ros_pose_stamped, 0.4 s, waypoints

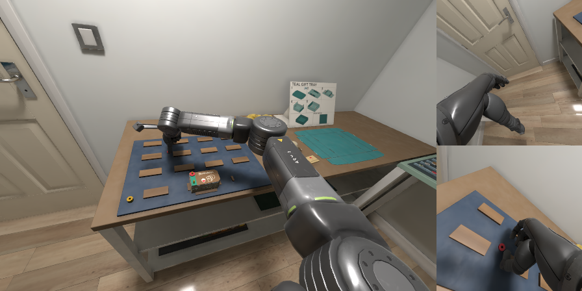R 667 -227 33, 0 0 -100, 94 -35 0, 17, tips 18 25 106, 17 69 107, 6 44 74, -10 41 66, -21 39 59. L 405 450 289, 0 0 -100, -100 0 0, 96, tips 15 12 123, 21 -106 124, 4 -106 125, -13 -107 122, -28 -104 102. Base. Head -38 30. Camera 152 -54 471, 59 -53 -61, -60 -79 11
right_pose: {position: {x: 0.6674, y: -0.2265, z: 0.0328}, orientation: {x: -0.820, y: -0.572, z: -0.001, w: 0.002}}
right_gripper: {position: 0.0168}
right_thumb: {thumb_x: 0.0175, thumb_y: 0.0246, thumb_z: 0.1061}
right_index: {index_x: 0.0175, index_y: 0.0691, index_z: 0.1074}
right_middle: {middle_x: 0.0064, middle_y: 0.0435, middle_z: 0.0737}
right_ring: {ring_x: -0.0096, ring_y: 0.0406, ring_z: 0.0658}
right_little: {little_x: -0.0213, little_y: 0.0393, little_z: 0.0593}
left_pose: {position: {x: 0.4046, y: 0.4501, z: 0.2885}, orientation: {x: 0.707, y: -0.707, z: 0.000, w: 0.002}}
left_gripper: {position: 0.0960}
left_thumb: {thumb_x: 0.0151, thumb_y: 0.0120, thumb_z: 0.1231}
left_index: {index_x: 0.0211, index_y: -0.1057, index_z: 0.1242}
left_middle: {middle_x: 0.0040, middle_y: -0.1062, middle_z: 0.1253}
left_ring: {ring_x: -0.0125, ring_y: -0.1069, ring_z: 0.1215}
left_little: {little_x: -0.0281, little_y: -0.1044, little_z: 0.1022}
base: {forward: 0.0000, left: 0.0000, turn_left: 0.000}
head: {pan: -0.658, tilt: 0.527}

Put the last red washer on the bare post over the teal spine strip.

right_pose: {position: {x: 0.6667, y: -0.2211, z: 0.0040}, orientation: {x: -0.820, y: -0.572, z: -0.001, w: 0.002}}
right_gripper: {position: 0.0169}
right_thumb: {thumb_x: 0.0174, thumb_y: 0.0245, thumb_z: 0.1060}
right_middle: {middle_x: 0.0064, middle_y: 0.0436, middle_z: 0.0734}
right_ring: {ring_x: -0.0097, ring_y: 0.0406, ring_z: 0.0656}
right_little: {little_x: -0.0211, little_y: 0.0393, little_z: 0.0590}
left_pose: {position: {x: 0.4046, y: 0.4499, z: 0.2886}, orientation: {x: 0.707, y: -0.707, z: 0.000, w: 0.002}}
